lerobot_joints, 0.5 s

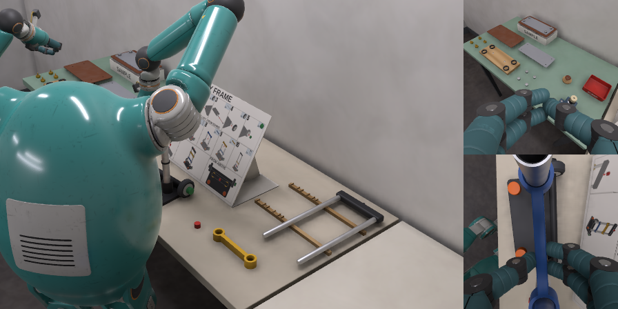R joints 128 46 -117 119 110 -49 119, 361 -71 966, 3 4 -100, 80 -60 0, 6, tips 0 -11 145, 12 12 145, -12 12 145. L joints 48 55 -2 119 51 -95 122, 542 298 1137, 77 -9 -64, -11 -99 1, 0, tips 0 11 143, 12 1 144, -12 1 144. Torso joints 485. Base. Camera -1141 -552 1823, 85 13 -52, 15 -99 -1
{"right_j1.pos": 127.6, "right_j2.pos": 46.5, "right_j3.pos": -117.1, "right_j4.pos": 119.4, "right_j5.pos": 109.8, "right_j6.pos": -49.2, "right_j7.pos": 119.0, "right_grip.pos": 5, "right_thumb_x.pos": 0.0, "right_thumb_y.pos": -11.1, "right_thumb_z.pos": 144.5, "right_index_x.pos": 11.5, "right_index_y.pos": 11.8, "right_index_z.pos": 145.4, "right_middle_x.pos": -11.5, "right_middle_y.pos": 11.7, "right_middle_z.pos": 145.1, "left_j1.pos": 48.5, "left_j2.pos": 55.3, "left_j3.pos": -2.1, "left_j4.pos": 118.8, "left_j5.pos": 50.6, "left_j6.pos": -95.1, "left_j7.pos": 122.1, "left_grip.pos": 0, "left_thumb_x.pos": 0.0, "left_thumb_y.pos": 10.7, "left_thumb_z.pos": 143.1, "left_index_x.pos": 11.5, "left_index_y.pos": 1.1, "left_index_z.pos": 144.3, "left_middle_x.pos": -11.5, "left_middle_y.pos": 1.1, "left_middle_z.pos": 144.3, "t1.pos": 484.7, "forward.pos": 0.0, "left.pos": 0.0, "turn_left.pos": 0.0}

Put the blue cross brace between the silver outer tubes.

{"right_j1.pos": 122.6, "right_j2.pos": 42.1, "right_j3.pos": -120.6, "right_j4.pos": 118.8, "right_j5.pos": 101.5, "right_j6.pos": -43.3, "right_j7.pos": 124.6, "right_grip.pos": 0, "right_thumb_x.pos": 0.0, "right_thumb_y.pos": 11.3, "right_thumb_z.pos": 132.5, "right_index_x.pos": 11.5, "right_index_y.pos": -5.4, "right_index_z.pos": 137.6, "right_middle_x.pos": -11.5, "right_middle_y.pos": -6.0, "right_middle_z.pos": 137.3, "left_j1.pos": 48.5, "left_j2.pos": 55.4, "left_j3.pos": -2.0, "left_j4.pos": 118.8, "left_j5.pos": 50.7, "left_j6.pos": -95.1, "left_j7.pos": 122.1, "left_grip.pos": 0, "left_thumb_x.pos": 0.0, "left_thumb_y.pos": 13.8, "left_thumb_z.pos": 144.1, "left_index_x.pos": 11.5, "left_index_y.pos": -1.4, "left_index_z.pos": 145.6, "left_middle_x.pos": -11.5, "left_middle_y.pos": -1.4, "left_middle_z.pos": 145.6, "t1.pos": 485.1, "forward.pos": 0.2, "left.pos": 0.1, "turn_left.pos": 0.0}
